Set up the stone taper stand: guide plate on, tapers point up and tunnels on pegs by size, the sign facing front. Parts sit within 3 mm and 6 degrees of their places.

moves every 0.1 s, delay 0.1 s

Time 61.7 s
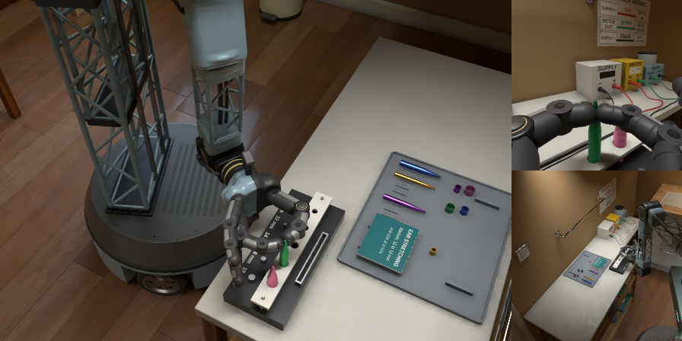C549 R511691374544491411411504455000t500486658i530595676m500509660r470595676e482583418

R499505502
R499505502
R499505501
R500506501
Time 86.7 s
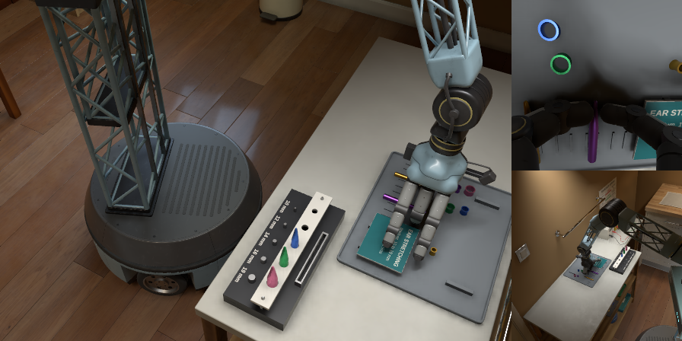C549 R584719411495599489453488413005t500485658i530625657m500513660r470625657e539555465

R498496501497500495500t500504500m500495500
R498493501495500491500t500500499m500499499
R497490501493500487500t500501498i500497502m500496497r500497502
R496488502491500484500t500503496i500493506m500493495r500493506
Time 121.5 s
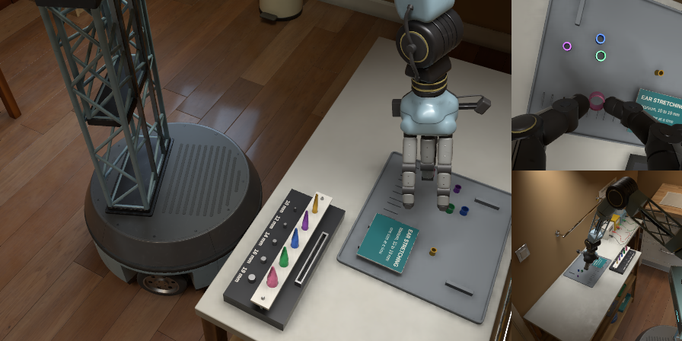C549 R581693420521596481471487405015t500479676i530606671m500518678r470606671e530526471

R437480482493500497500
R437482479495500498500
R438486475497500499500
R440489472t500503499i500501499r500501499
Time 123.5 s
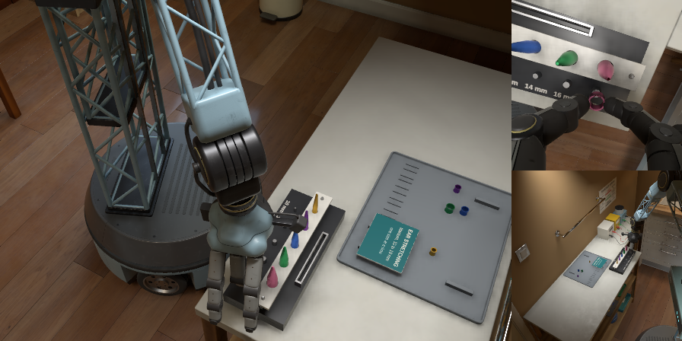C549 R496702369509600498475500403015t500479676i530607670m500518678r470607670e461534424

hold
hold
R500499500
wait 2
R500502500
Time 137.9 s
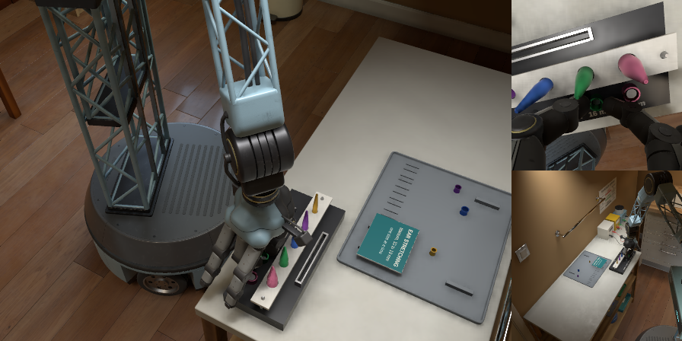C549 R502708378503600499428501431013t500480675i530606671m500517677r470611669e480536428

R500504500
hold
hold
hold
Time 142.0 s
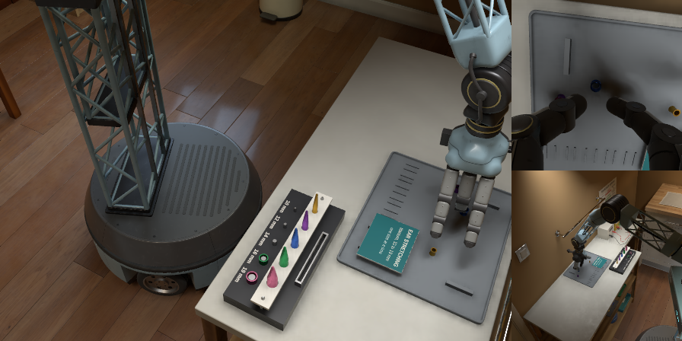C549 R604707412510599495457499410022t500476675i530619662m500522678r470622660e537550464

R504505498
hold
R500500500
hold
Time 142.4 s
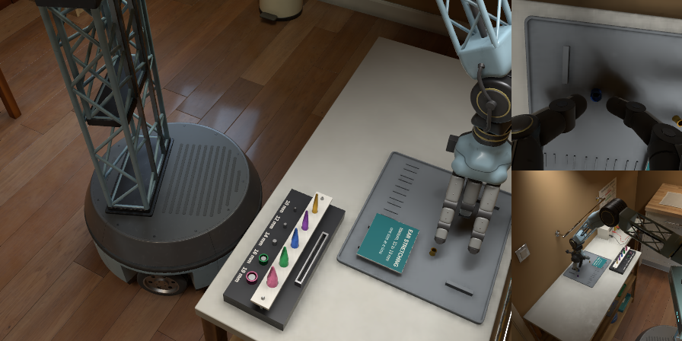C549 R606709411508600496457500410022t500476675i530619662m500522678r470622660e539556464

Rm500499500r500503497
R500502500i500505496m500499500r500505496
R500505500m500499500
R499506500i500505496m500501500r500503497
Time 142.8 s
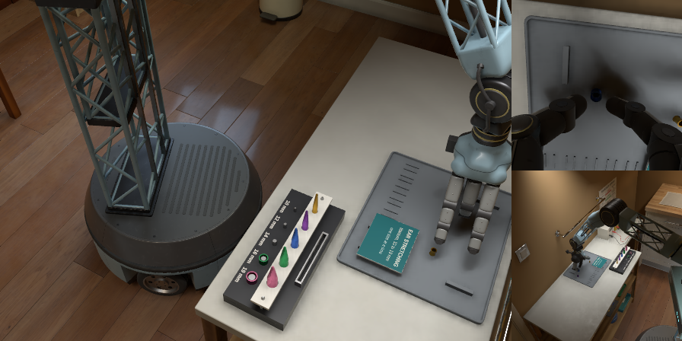C549 R606709411509600496457500410022t500476675i530620661m500521678r470623658e539556464

R499506500i500504496m500501500
R500505500i500502498
R500506501
R500506501
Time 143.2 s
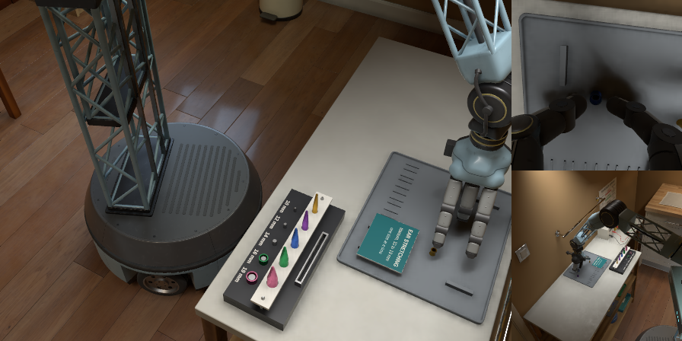C549 R606712411509600496457500410022t500476675i530624657m500522678r470625657e539558463

R499506500
R500505500
R500506500
R500506500
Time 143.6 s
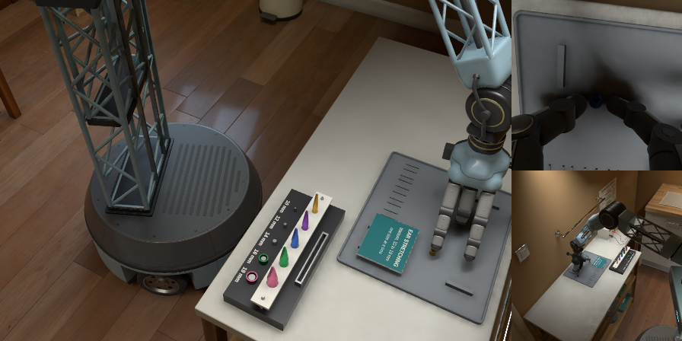C549 R606714411509600496457500410022t500476675i530624657m500522678r470625657e539560463

R500499500
Rt500500501
R500500500
hold
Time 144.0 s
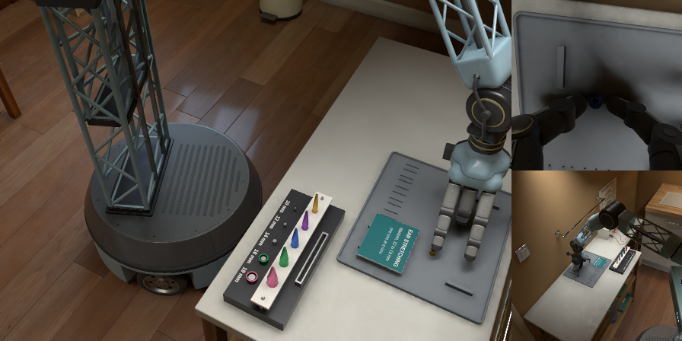C549 R606714411509600496457500410023t500476676i530624657m500522678r470625657e539560463

hold
hold
R500500500499499500500t500503500m500497500
R500500500499498500500t500505500m500495500
R500500500500499500500m500495500
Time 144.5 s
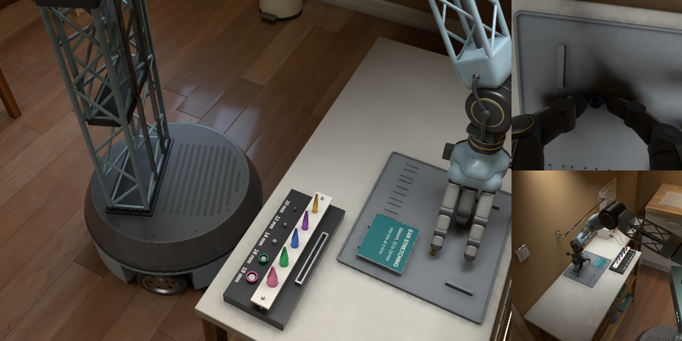C549 R606714411509600496458500409022t500476676i530624657m500522678r470625657e539560463

R500500500500501500500t500502499m500497499r500499501
R500500500500503500500t500505499i500495504m500494498r500494505
R500500501500503500500i500493506m500494498r500493506
R500500500500501500500t500504499i500493506r500492506
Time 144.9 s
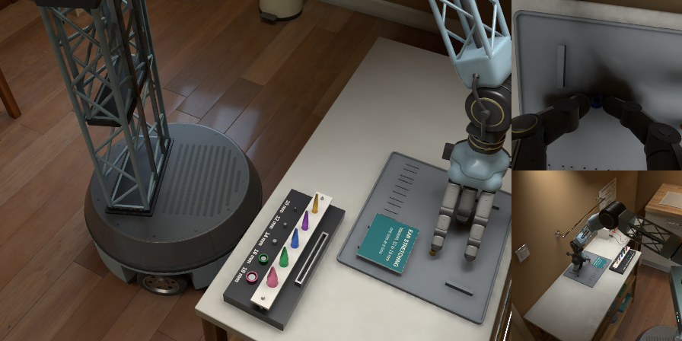C549 R606714411509600495457500410013t500481676i530624658m500517677r470623658e540560463

R500500500500498500500i500492506m500497499r500492506
R500499500i500493505m500496499r500492506
Ri500494504r500493505
R500497500i500494504r500494504
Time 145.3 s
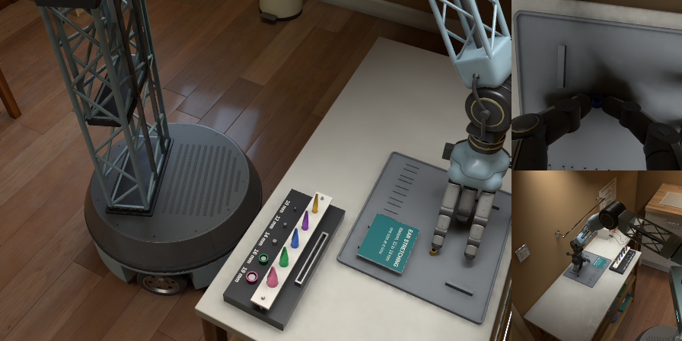C549 R606714411509600496458500409011t500482676i530614665m500516677r470614666e539560463

R500495500
R500492500i500496503
R500490501t500503499m500497499r500498501
R500489500t500498501i500515488m500503502r500515488
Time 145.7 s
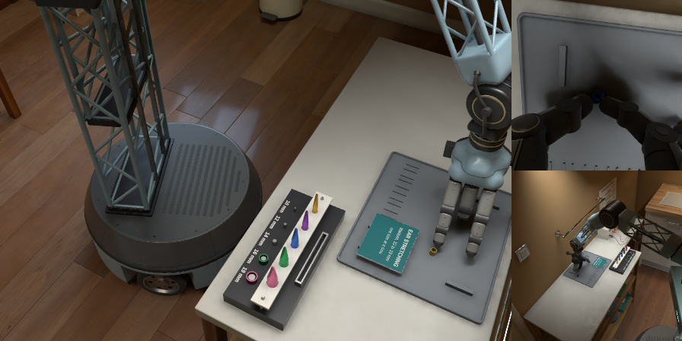C549 R606712411509600496458500409006t500484675i530609669m500513677r470608669e539558464

R500489500i500515489m500504502r500516489
R500493500i500514489r500515489
Ri500506495r500506495
Rr500502498
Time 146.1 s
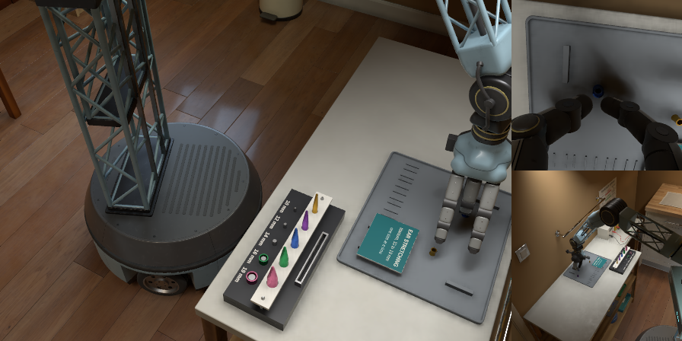C549 R606708411509599495458500409009t500483676i530623659m500515678r470623659e539555464

Rt500498500i500503497m500502500
R501501498499501499500t500494500m500506500
R502503497499502498500t500493500m500507500
R502505497t500495500m500505500
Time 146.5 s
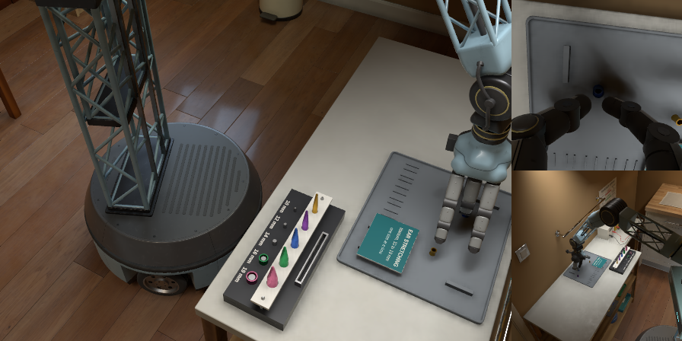C549 R606708411509599495457500410014t500480676i530621660m500517678r470624657e539555464

R502505498499501499500
R501505499
R501505500
R500505500
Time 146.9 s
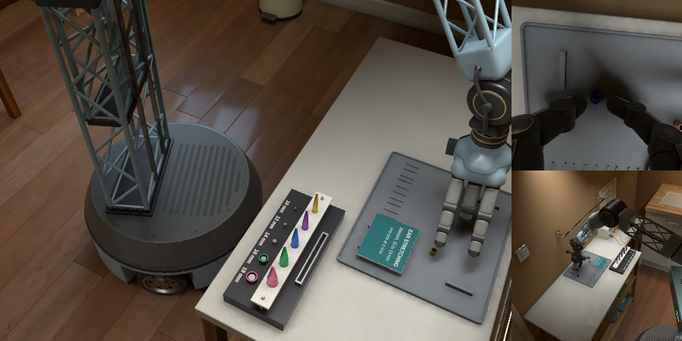C549 R607710410511599494456499410023t500476676i530621660m500522678r470625657e539557464

R500505500
R500505500
R500505500
R499506500
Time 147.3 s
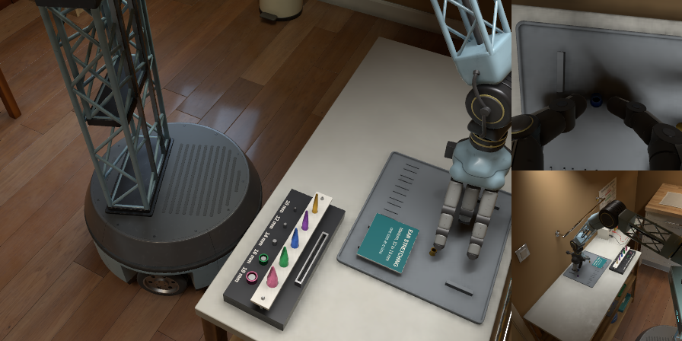C549 R607713410511599494456499410023t500476676i530621660m500522678r470625657e540558464

R499506500
R500506500
R500500500
hold
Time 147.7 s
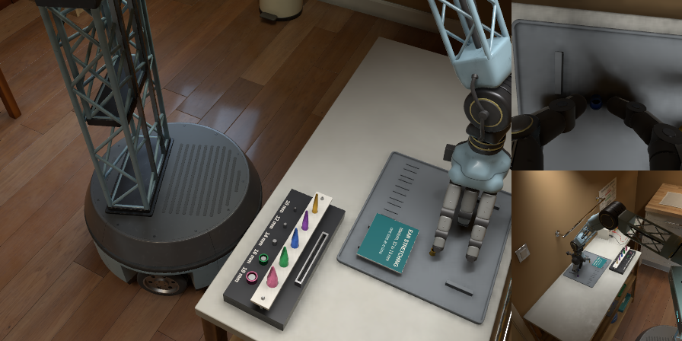C549 R607714410511599494456499410023t500476675i530621660m500522678r470625657e540560463

hold
hold
hold
hold
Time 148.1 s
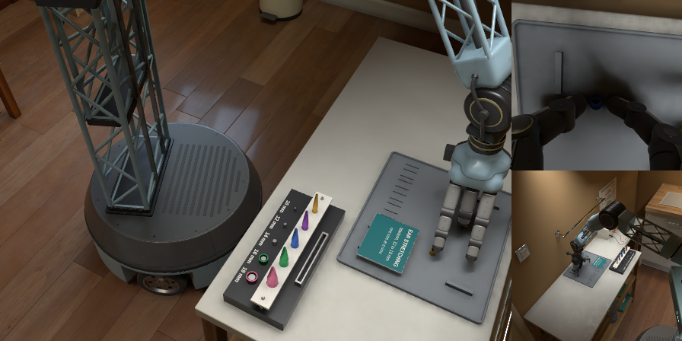C549 R607714410511599494456499410023t500476676i530621660m500522678r470625657e540560464

R500500500500499500500t500502500i500503497m500497500
R500500500500498500500t500504500m500495500
R500500500500499500500m500495500
R500500500500502500500t500504500m500496500
R500500500500503500500t500501500m500497499r500500501
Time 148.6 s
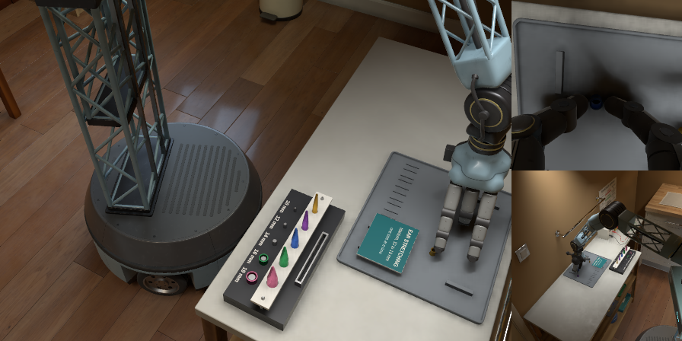C549 R607714410511599494457499410017t500478676i530621661m500519678r470625657e539560463

R500500500500503500500t500503499i500501499m500494498r500495504
R500500500500501500500t500503499i500498502m500494498r500493506
R500500501500499500500i500496503r500492507
R500499500500498500500t500503499i500496503r500497502
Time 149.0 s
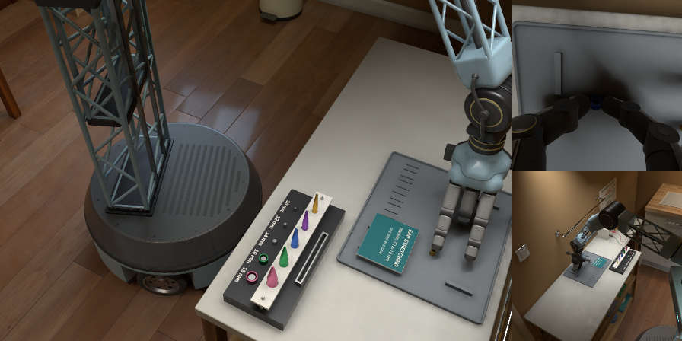C549 R607714410511599494454499411012t500480675i530619662m500515677r470618662e540560464

R500498500r500499501
R500496500i500495503
R500495501i500495503r500497502
R499492500i500495503r500499501
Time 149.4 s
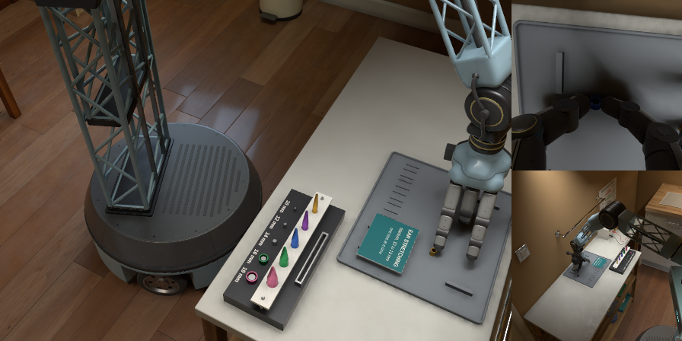C549 R607713410511599494455499410011t500480675i530614665m500515677r470615665e540559464

R499490500i500494504
R500489500r500499501
R501490500i500496503r500499500
R500493500
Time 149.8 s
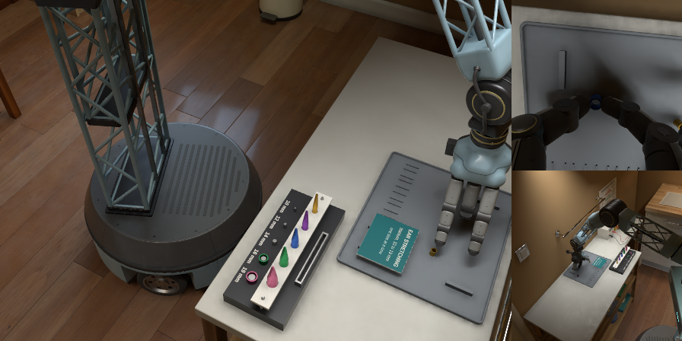C549 R607710410511599494455499410011t500480675i530607670m500515677r470614666e539556464

hold
hold
Ri500501499
hold
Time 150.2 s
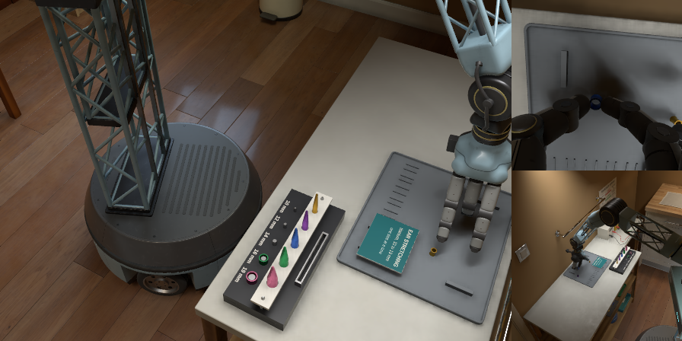C549 R607708410511599494455499410011t500480675i530606671m500515677r470607671e539554464

R497496502499500499500
R492491504498500497500i500499500
R483484507497501496500
R474480507496501495500
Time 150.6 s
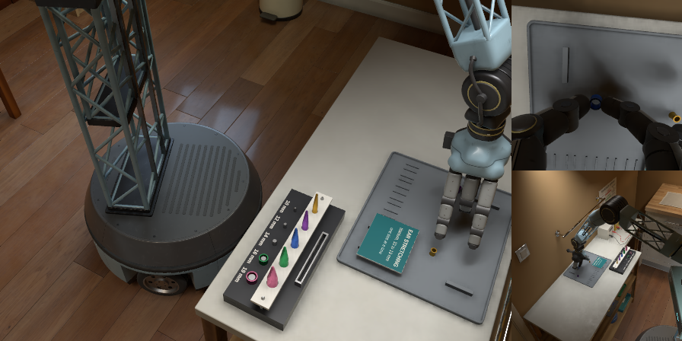C549 R605706411513599492455499410011t500480675i530606671m500515677r470607671e538551465

R463478505495503495500
R453478502494504496500
R444477501494505496500
R438477501494505495500
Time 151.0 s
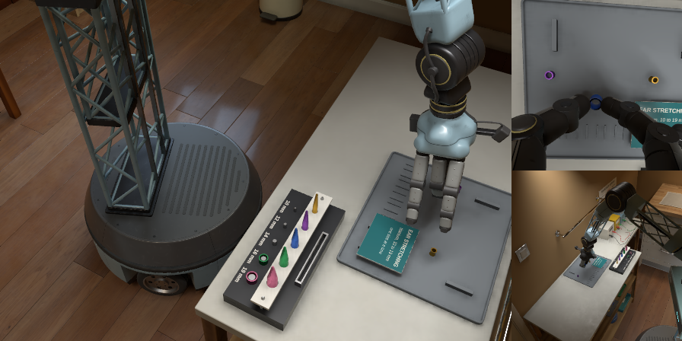C549 R588697412520597483451495413011t500480675i530605671m500515677r470607671e531534465

R435476500493506495500
R435476499494506495500
R435479496496506496500
R434483491498507498500
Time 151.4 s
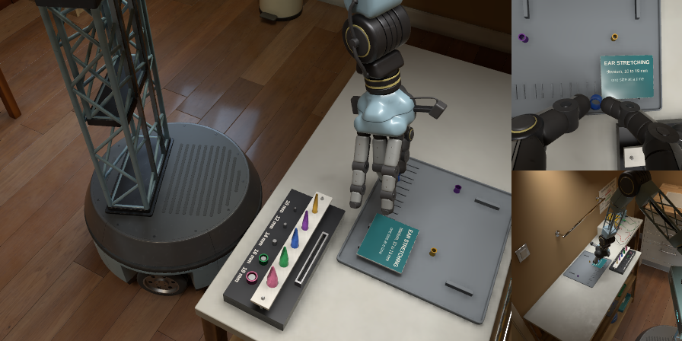C549 R562687412525593473444491418011t500480675i530605671m500515677r470607671e516517463

R434489485501507500500
R437495479505507502500
R439502472509507504500
R441507467511507506500
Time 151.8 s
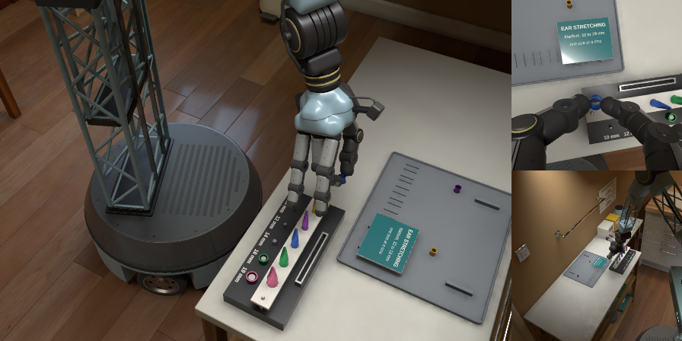C549 R534683405522594473436493424011t500480675i530605671m500515677r470607671e496509454

R448511468512507507500
R454513471511506506500e475515477
R464519476508505505500e484520478
R474526483505504504500e493525479
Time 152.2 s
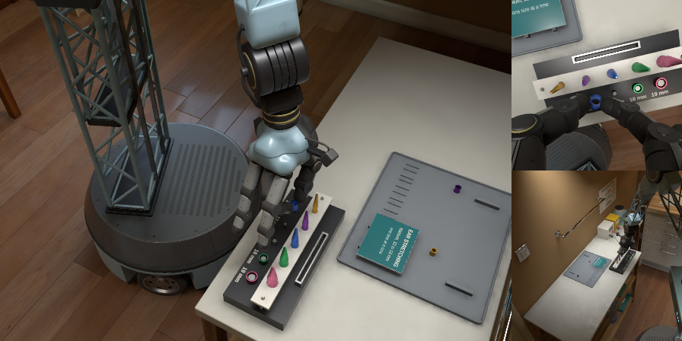C549 R513688392512598486429499429011t500480675i530605671m500515677r470607671e482513443

R487531491503502503500
R494531496
R497524499
R499515500
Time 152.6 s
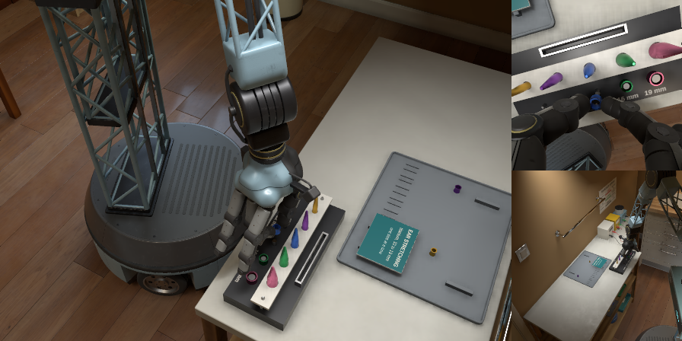C549 R507700389509599490427500431011t500480675i530605671m500515677r470607671e480523435

R501507500
hold
hold
hold
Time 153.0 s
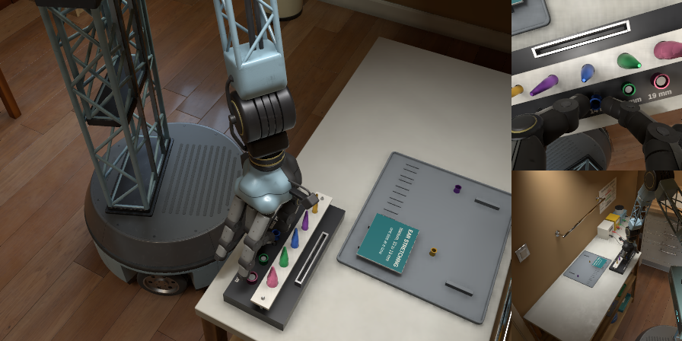C549 R507703389509599490427499431011t500480675i530605671m500515677r470607671e481527433

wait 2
R499501500501500500500
R499503500502500499500
R499505499
R499505499501500499500
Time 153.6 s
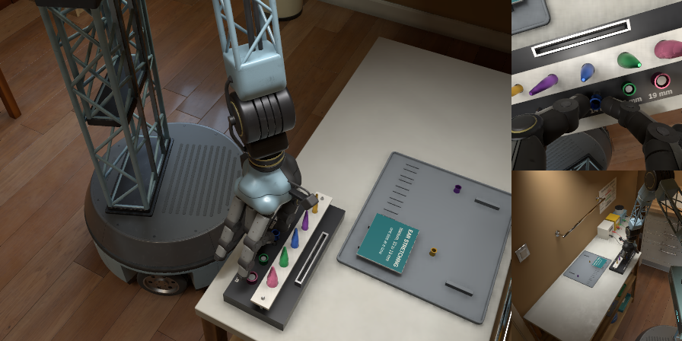C549 R507704389509599491427501431011t500480675i530605671m500515677r470607671e480528432

R500504500501500499500
R500505500501500499500
R499505500
R499505500
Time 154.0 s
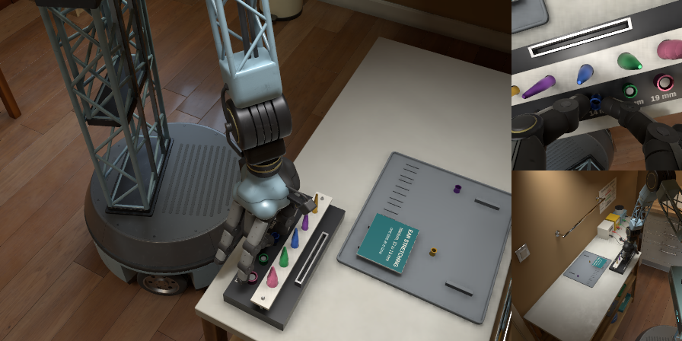C549 R507706388510599492427502431011t500480675i530605671m500515677r470607671e478530430

R500504500
R500505500
R500505500
R500504500
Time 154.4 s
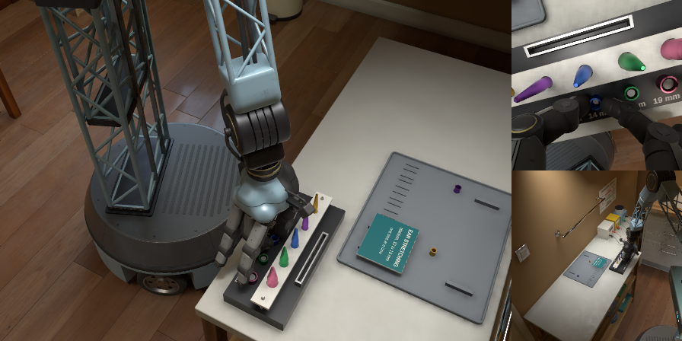C549 R507708388511599493427503431011t500480675i530605671m500515677r470607671e478532429

hold
R500501501
hold
hold
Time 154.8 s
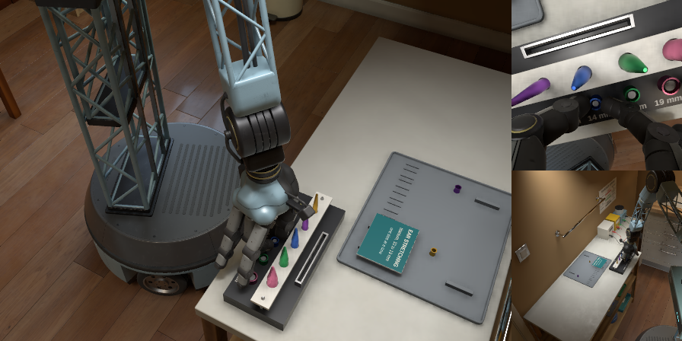C549 R507709388511599493427503431011t500480675i530605671m500515677r470607671e478532429

R500500500m500498499r500505496
R500499500t500501500m500499500r500502499
Rt500499500m500501500r500501500
R500498500
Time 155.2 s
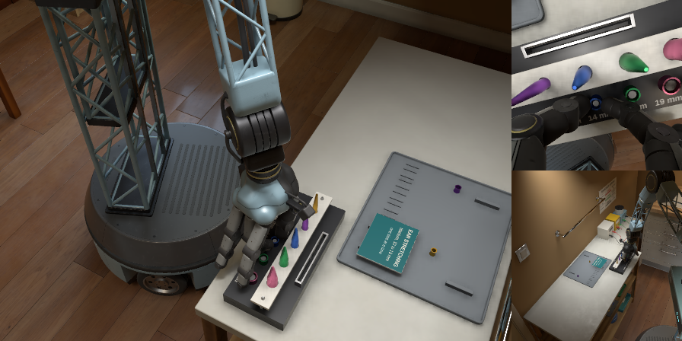C549 R507709388511599493427503431011t500480675i530605671m500515677r470607671e478532429

R500494500t500499500m500501500
R500489500t500498500m500501500r500499501
R499483500t500497500m500503500r500501500
R500478500i500509495m500505500r500508495
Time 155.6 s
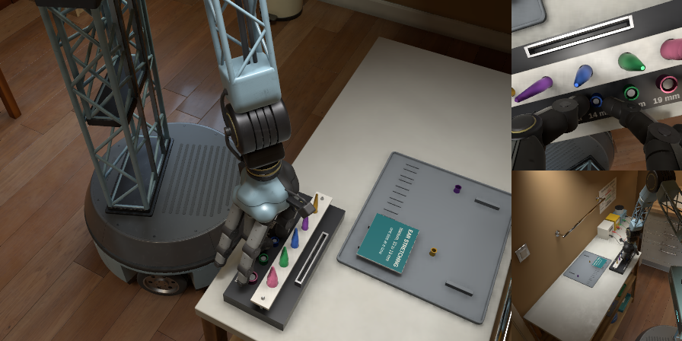C549 R507707388511599493427503431014t500479675i530605671m500516678r470607671e478530430

R501472500i500513492r500510493
R503467502i500514490r500507495
R509468505499499499500i500510492r500510492
R517473508497497498500i500507494m500501500r500506495
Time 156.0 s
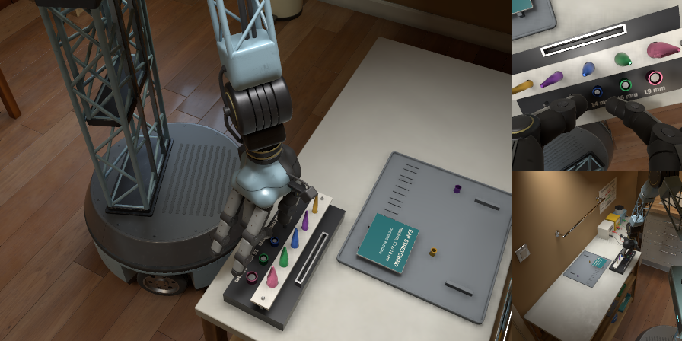C549 R507696389511599492427503431021t500476676i530617664m500521678r470615665e476521435

R528480513495495497500i500505496r500506495
R539485517492494496500r500505495
R548488522490493495500
R555488524489492495500
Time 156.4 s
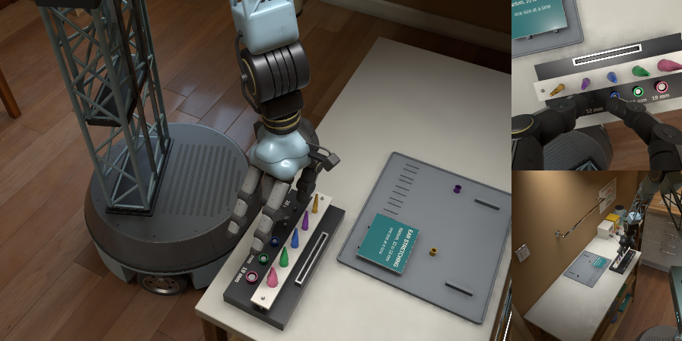C549 R518686393516598486432500427022t500476675i530625657m500522678r470622659e480513442

R558490526490492496500r500503497
R559493527491491497500r500503497
R558498526493491499500r500503497
R556503524495492501500
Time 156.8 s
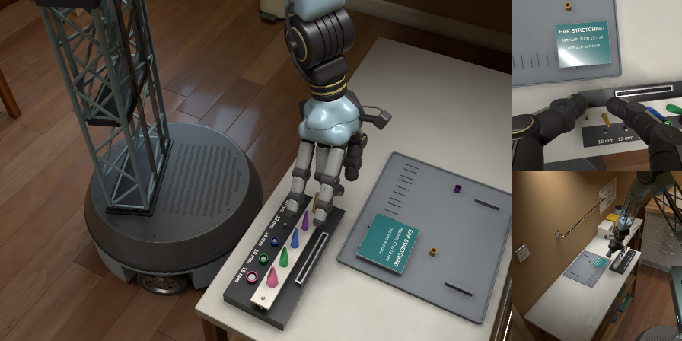C549 R542682403524594475441493420022t500476675i530625657m500522678r470620661e496510453

R557509523498492503500r500503497
R559514524501492505500r500503497
R558519524504491507500r500503497
R558523523506491509500r500504497
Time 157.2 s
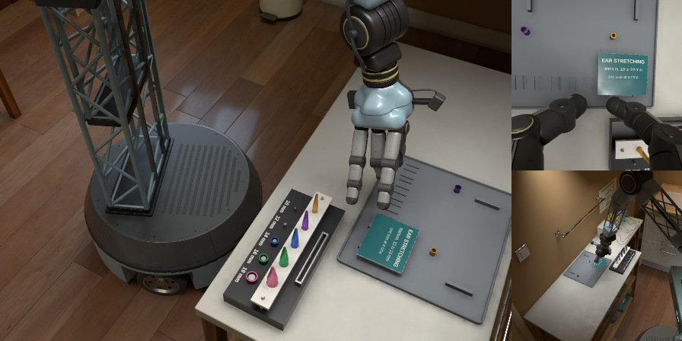C549 R566685413523594475451489413022t500476675i530625657m500522678r470617663e517515466

R555525522508491509500
R554526521509492509500e533541509
R549525517508493508500r500505496e527542504
R544524514507494507500r500505496e524543502
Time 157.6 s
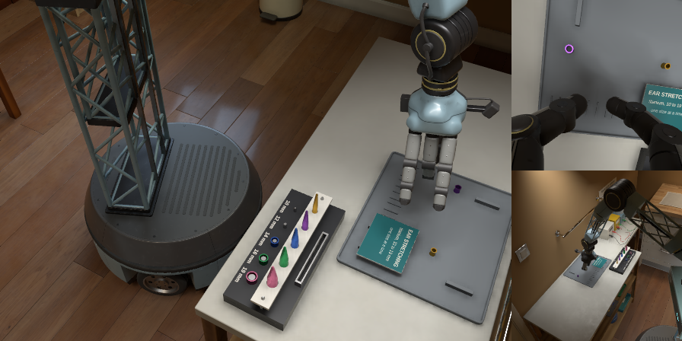C549 R589696423513598487464493407022t500476675i530625657m500522678r470620662e534530473

R534523507506495506500r500504496e518541498
R525522500505497505500
R515517495503499504500r500503497
R510512496502500502500r500503497
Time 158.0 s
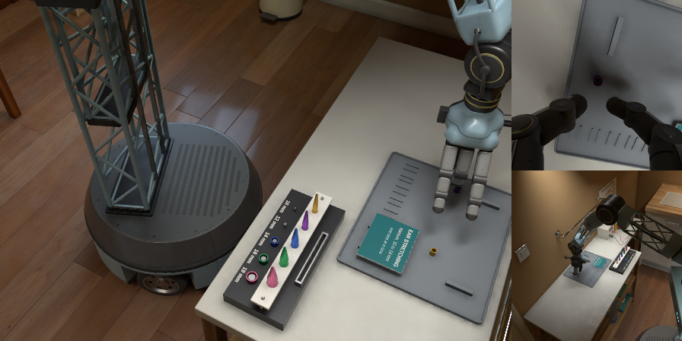C549 R604705427503600497471498404022t500476675i530625657m500522678r470622660e543548474

R505506498501500501500
hold
hold
Rr500503497
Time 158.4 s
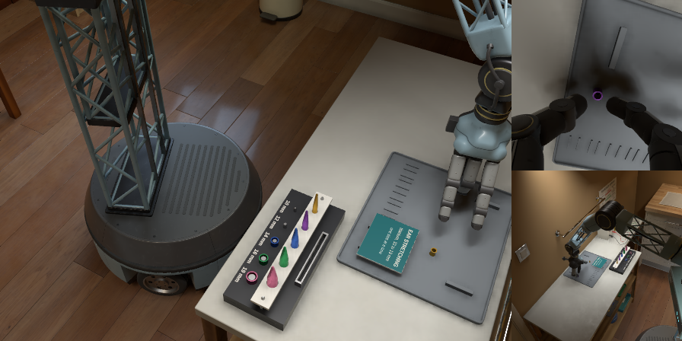C549 R607709426500600499471499404022t500476675i530625657m500522678r470621661e544554473

hold
R500502499
R500504499r500503497
R500505499
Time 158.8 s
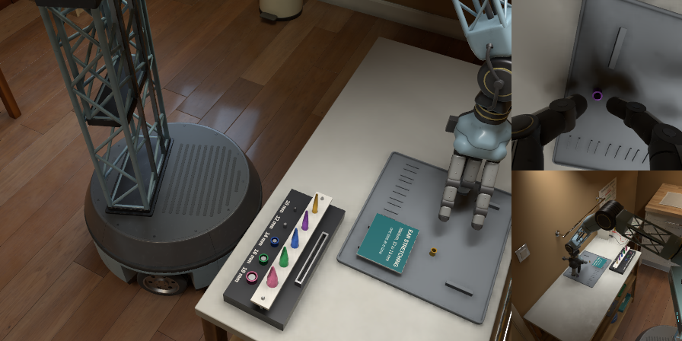C549 R607709426501600499471499404022t500476675i530625657m500522678r470619662e544554473

R500505499r500503497
R500506499r500506495
R500506500
R500506500r500507493
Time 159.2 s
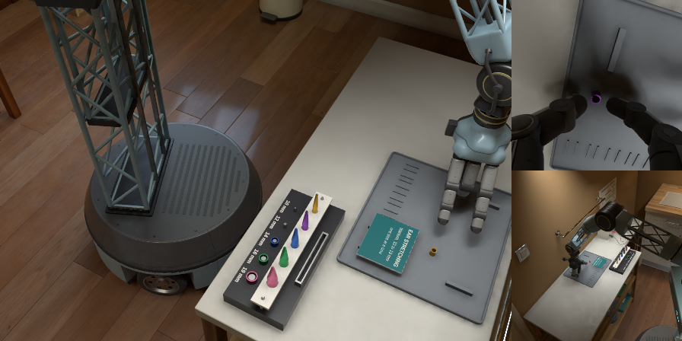C549 R607711425501600499471499404022t500476675i530625657m500522678r470618662e545556472

R500506500r500503497
R500506500r500502498
R500506500r500504496
R500505500
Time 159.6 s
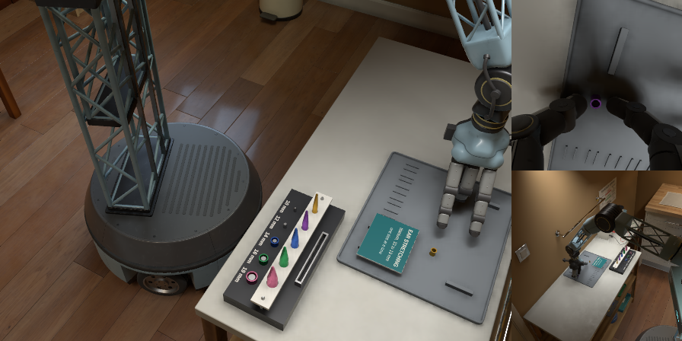C549 R607714425501600499471499404022t500476675i530625657m500522678r470622660e545558472

R500500500r500504496
Rt500499501r500503497
hold
hold
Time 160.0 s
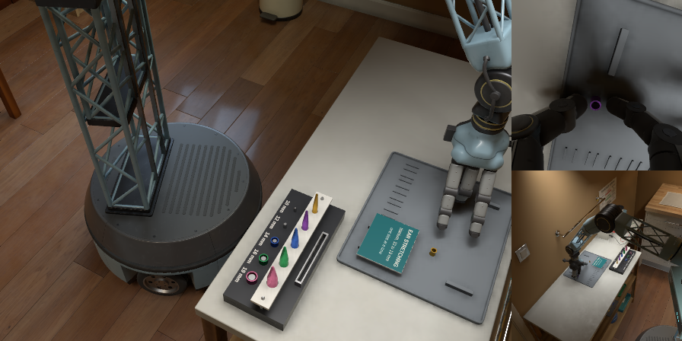C549 R607714425501600499471499404022t500476675i530625657m500522678r470622660e545559472

R499500500r500503497
hold
Rt500501500
R500500501500499500500t500505500m500496501
R500500501500498500500
R500500500500499500500t500505500m500496500
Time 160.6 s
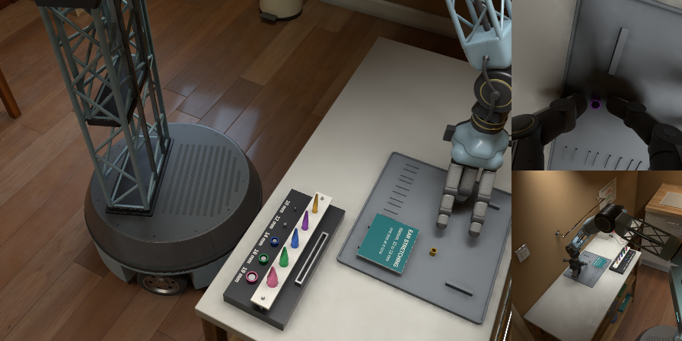C549 R607714425501600499472499404021t500477676i530625657m500521678r470621661e545558472

R500500499500502500500t500501499
R500500500500503500500t500504499i500498502m500493498r500502498
R500500500500503500500i500494505r500498501
R500500500500501500500i500493506r500497503
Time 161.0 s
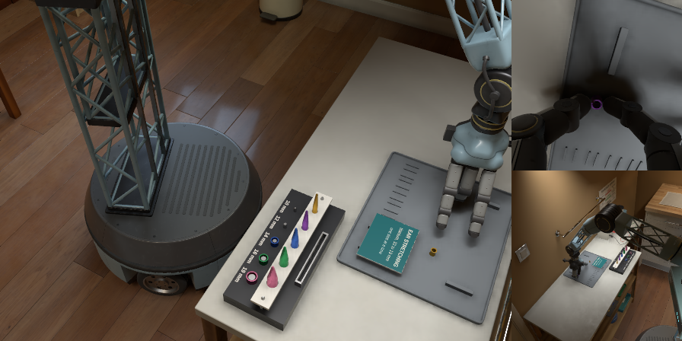C549 R607714425501600499470500404012t500481675i530624657m500517678r470620661e545558472

R500500500500498500500t500503499i500493506r500497502
R500499500i500493505m500496499r500499501
Rt500503499i500496503
R500497500i500497502r500496503
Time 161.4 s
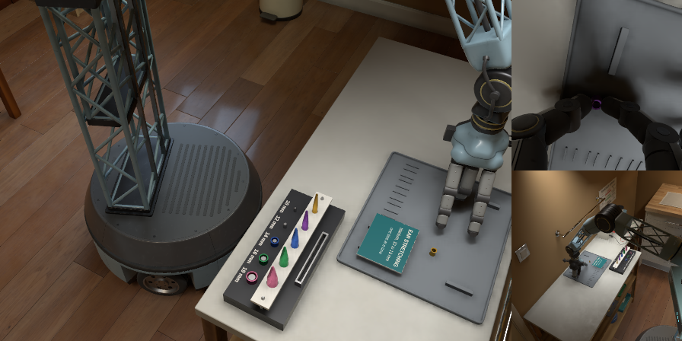C549 R607714425501600499471500404009t500482675i530616664m500515678r470615665e545558472

R500495500i500496503r500498501
R500492500
R500490500r500499500
R500489500i500499500r500496503
